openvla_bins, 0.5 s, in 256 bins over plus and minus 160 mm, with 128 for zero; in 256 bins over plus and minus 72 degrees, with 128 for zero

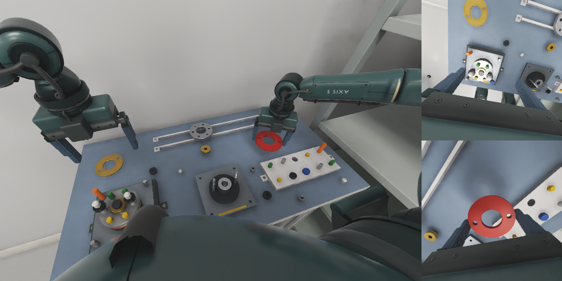R 212 -5 604, 0 67 74, 97 18 -17, 97. L -235 21 372, 0 67 74, 95 -24 21, 110. Base. Camera 530, 0 -67 -74

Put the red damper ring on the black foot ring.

66 156 70 127 110 109 201 128 128 128 128 128 128 255 128 128 128
